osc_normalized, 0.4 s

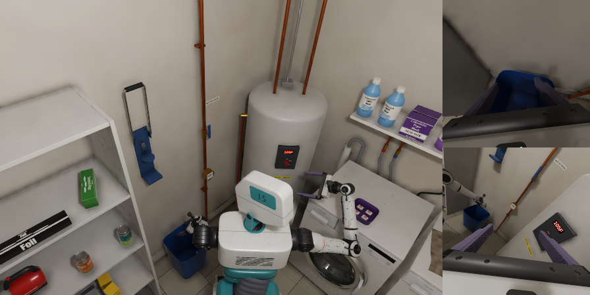R 453 -326 1054, 53 72 -45, 83 -36 42, 128. L 507 442 466, 25 61 -75, 92 -39 0, 100. Camera -705 155 2290, 76 1 -64, 3 -100 2

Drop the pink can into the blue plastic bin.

[0.000, 0.000, 0.000, 0.000, 0.000, 0.000, -1.00, 0.129, 0.096, 0.403, 0.009, -0.014, 0.000, -0.56]
